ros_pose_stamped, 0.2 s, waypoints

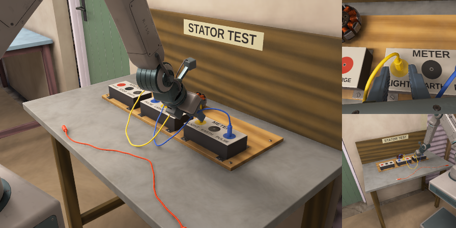R 649 -82 89, 71 -4 -70, -9 -100 -3, 27. Base. Camera -66 -541 491, 72 55 -43, 60 -80 -2
pose: {position: {x: 0.6488, y: -0.0815, z: 0.0892}, orientation: {x: 0.921, y: -0.046, z: 0.386, w: 0.003}}
gripper: {position: 0.0274}
base: {forward: 0.0000, left: 0.0000, turn_left: 0.000}

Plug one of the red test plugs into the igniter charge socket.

pose: {position: {x: 0.6178, y: -0.0586, z: 0.1314}, orientation: {x: 0.907, y: -0.111, z: 0.403, w: -0.041}}
base: {forward: -0.0002, left: 0.0000, turn_left: 0.000}
